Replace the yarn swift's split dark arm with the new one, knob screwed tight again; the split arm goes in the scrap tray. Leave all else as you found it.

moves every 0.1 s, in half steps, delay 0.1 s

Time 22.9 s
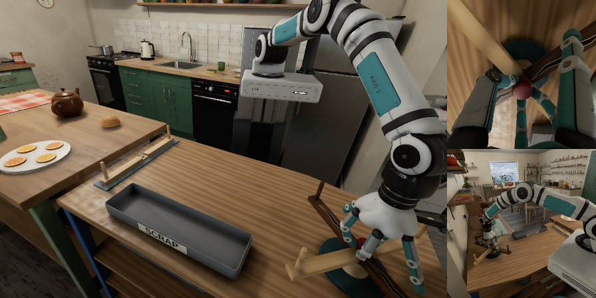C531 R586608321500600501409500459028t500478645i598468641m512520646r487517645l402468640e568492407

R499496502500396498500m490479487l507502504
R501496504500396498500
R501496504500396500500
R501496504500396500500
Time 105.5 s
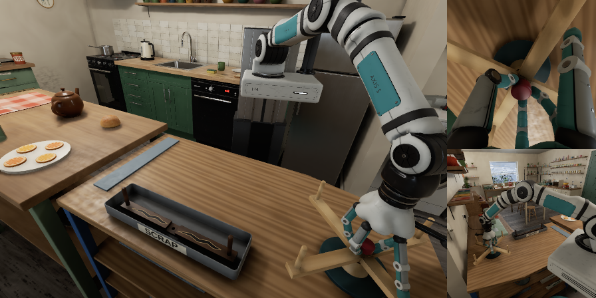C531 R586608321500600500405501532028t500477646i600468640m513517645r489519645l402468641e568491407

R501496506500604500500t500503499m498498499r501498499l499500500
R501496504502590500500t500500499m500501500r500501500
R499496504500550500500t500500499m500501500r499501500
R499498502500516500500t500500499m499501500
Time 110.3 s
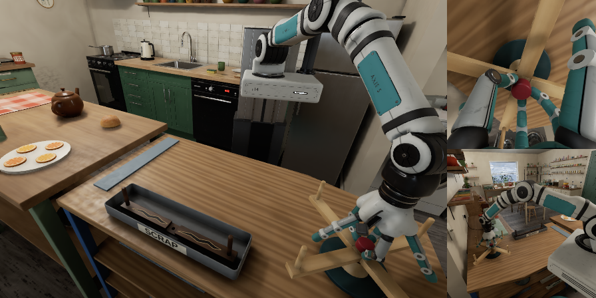C531 R587608321500600499556500583028t500477646i607465634m512518645r488517645l394466636e569491407

R497496505502606500500i494502504l506502504
R497496505500606500500i494502504l506502504
R497496505500606500500i494502504
R497496505502606500500i494502504l505501503
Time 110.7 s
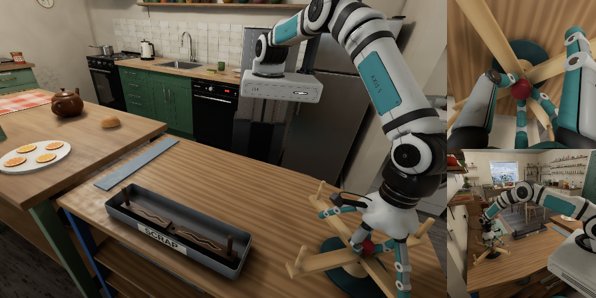C531 R587608321500600500596500528028t500477646i600467639m511518645r488517645l401468640e569491407

R497496507502606500500i493502504l504501502
R497496507500606500500i494502503m492483490r511484489l504501502
R497496507500604500500
R497496507502604500500i496502502l503501501
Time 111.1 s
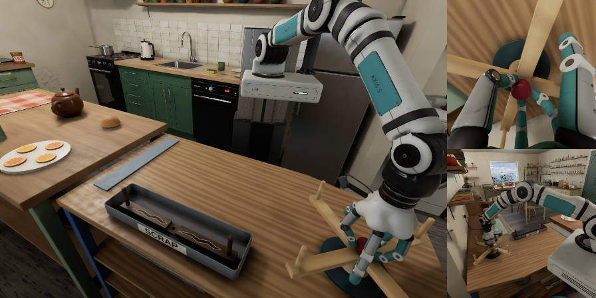C531 R587608321500600499587499451028t500477646i593469643m511519645r488518646l406469643e569491407

R497496507502606500500
R497496507502606500500t500522487i498501501l503501501
R499496506500606500500
R499496506500606500500
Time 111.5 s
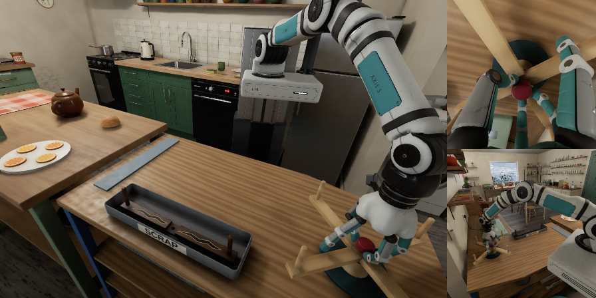C531 R586608321500600500526500404028t500478646i590471645m512519645r488518646l409471644e568491407

R499496506502606500500
R499496506502606500500
R499496506500606500500
R499496506500604498500
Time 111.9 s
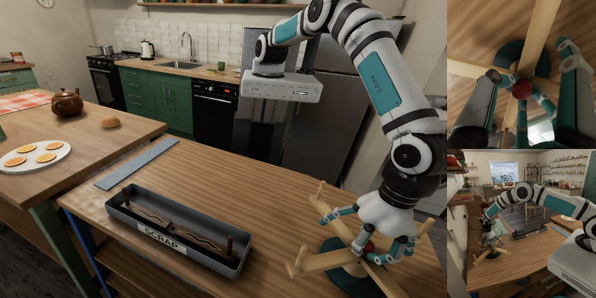C531 R586608321500600500449500414028t500478646i589471645m513519645r489519645l410471645e569491407

R499496504500604498500
R499496504502606500500m490482489r508482490l501500501
R499496504502606500500
R499496504500606500500
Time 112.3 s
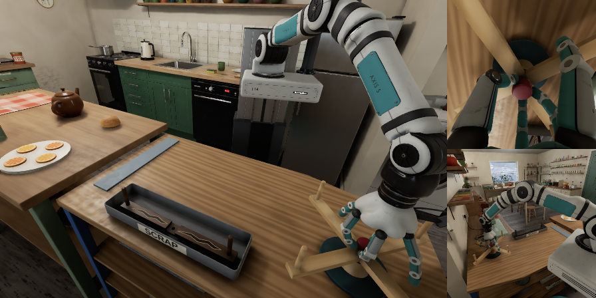C531 R586608321500600500401500485028t500478646i589471645m514518645r490518645l410471645e568491407

R499496504500606500500
R499496504500606500500
R499496502500606500500t500512494m494491495r504491495
R499496502500604500500t500501500m500500501r500501500
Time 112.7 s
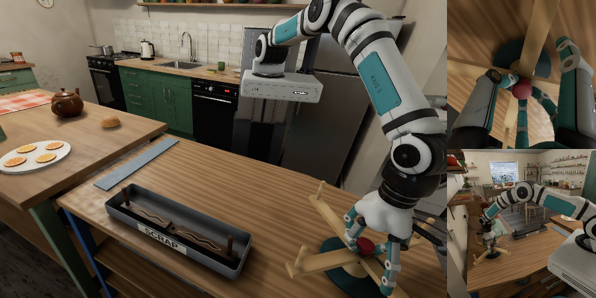C531 R587608322500600500420500561028t500477646i589471645m514518645r490518645l411471645e569491407

R499496502500584500500t500500499m500501500
R497498503500544500500t500500499m500501500r500501500
Rm500501499r499500500
Rt500500499m501501500r499501500
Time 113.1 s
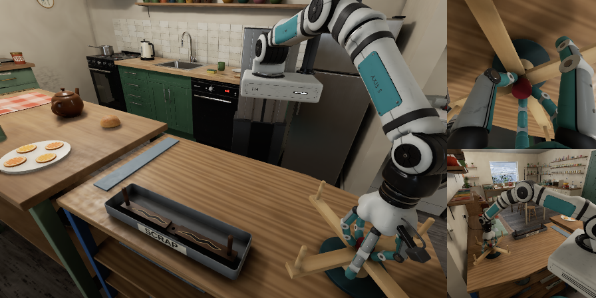C531 R587608322500600500458500591032t500474647i589471645m514519646r489520646l411471645e569491407

Rt500497500i502499499m503504500r496504500l498499499
Rt500494500i512496493m504506501r494506501l487496493
Rt500493500i513496492r494505501l484495490
Rt500497500i513496492l484495489
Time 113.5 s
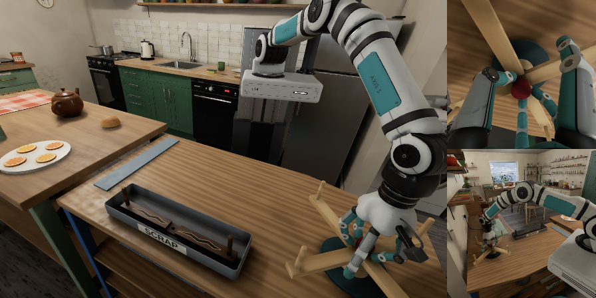C531 R586608322500600500458500591042t500470647i595469642m517523646r485524646l404468642e568491407

R500496502500480498500i511496492r497501500l488496490
R500496502500438498500i509497494l491497493
R499498502498408500500i508497494
R499498502498398500500
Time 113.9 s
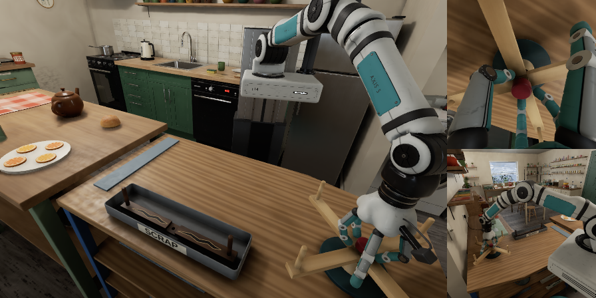C531 R587608321501600500440500580047t500468646i608465634m518525646r482525646l390464632e568491407

R499496504500396500500l499500499
R499496502500396500500i501500499
R499498502500396500500i502499498
R499498502500396500500
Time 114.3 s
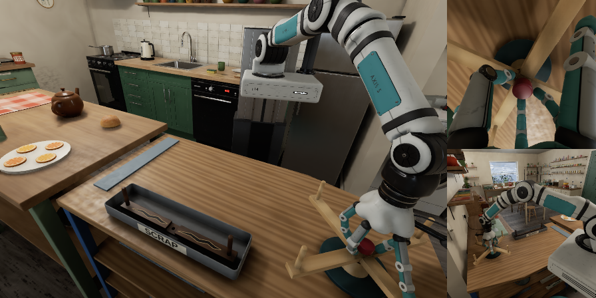C531 R587608322500600500401500514047t500468646i611464631m518525646r481526646l388463630e569491407

R499498502500398500500
R499498502500398500500i501500499
R497498503500396498500
R497496503500396498500
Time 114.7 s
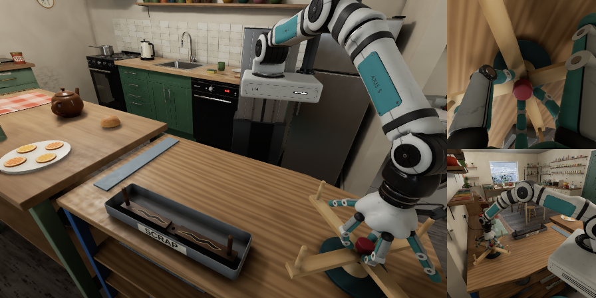C531 R587608322500600500421500439047t500468646i613463629m518525646r481526646l387463629e569491407

R499496502500396500500
R499498502500396500500
R499498502500396500500
R499498502498398500500
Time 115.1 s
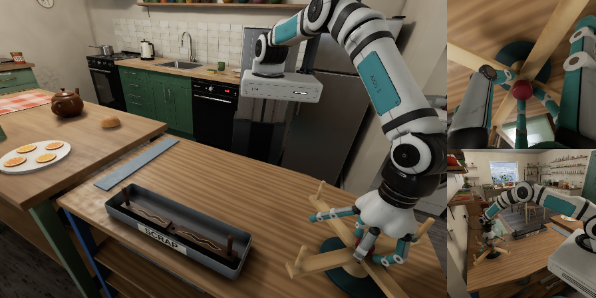C531 R586608322500600500498500400047t500468646i611464631m518525646r481526646l387463629e568491407

R499498502498398500500
R499496502500396500500
R499496502500396500500
R499498502500396500500
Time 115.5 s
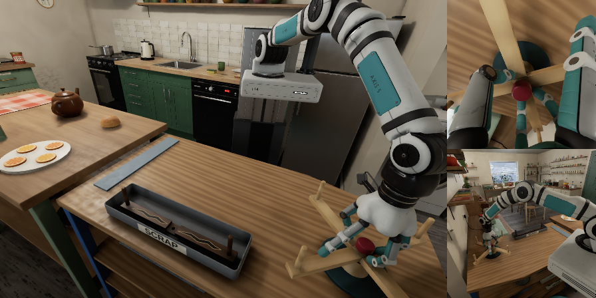C531 R587608322500600500563500422047t500468646i611464631m518525646r481526646l387463629e569491407

R499498502500396500500
R499498502500398500500
R499498502500398500500
R499498502500396500500
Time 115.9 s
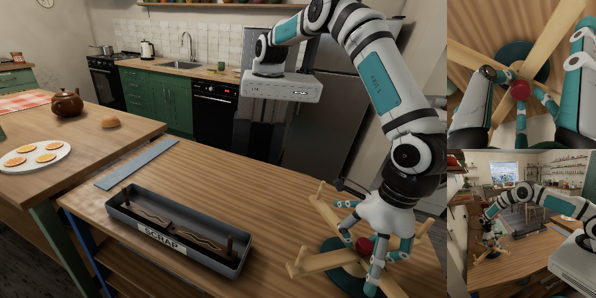C531 R587608322500600500599500490047t500468646i611464631m518525646r481526646l387463629e569491407

R499498502500396498500
R499496502500396498500
R497496503498396500500
R499498502498396500500t500502500m499499500r501499500
